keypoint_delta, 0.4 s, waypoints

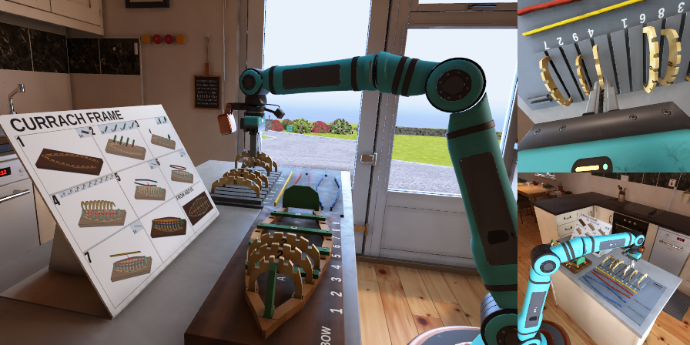R -9 204 1128, 0 100 0, -21 0 -98, 5. Camera 309, 1 23 97, 100 -3 0

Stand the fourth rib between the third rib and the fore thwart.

R510442415499500496501500506
